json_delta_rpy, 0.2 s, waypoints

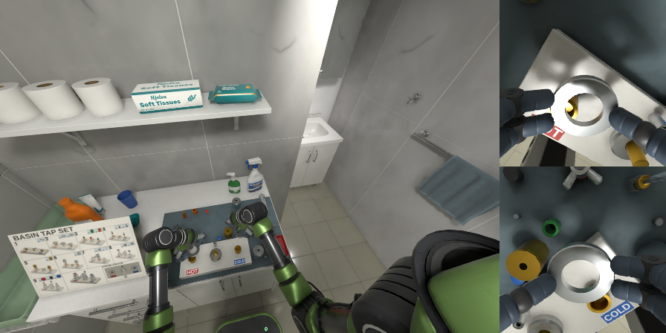R 482 -45 1008, 1 -1 -100, -58 -81 0, 44, tips 0 -30 129, 12 31 131, -12 31 131. L 446 182 995, 1 0 -100, 49 -87 0, 44, tips 0 30 128, 12 -31 131, -12 -31 131. Base. Camera 114 -15 1792, 71 -14 -69, -19 -98 0

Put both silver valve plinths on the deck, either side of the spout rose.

{"right": {"position": {"x": -51.3, "y": 21.8, "z": -12.4}, "rotation": {"roll": 0.0, "pitch": 0.0, "yaw": 4.5}, "grip": 0.23, "thumb": {"thumb_x": 0.0, "thumb_y": 8.1, "thumb_z": -3.1}, "index": {"index_x": 0.0, "index_y": -6.5, "index_z": -2.0}, "middle": {"middle_x": 0.0, "middle_y": -6.5, "middle_z": -2.0}}, "left": {"position": {"x": -24.3, "y": 9.3, "z": -7.4}, "rotation": {"roll": 0.1, "pitch": 0.5, "yaw": 0.0}, "grip": 0.23, "thumb": {"thumb_x": 0.0, "thumb_y": -7.0, "thumb_z": -2.3}, "index": {"index_x": 0.0, "index_y": 5.7, "index_z": -1.8}, "middle": {"middle_x": 0.0, "middle_y": 5.7, "middle_z": -1.8}}}
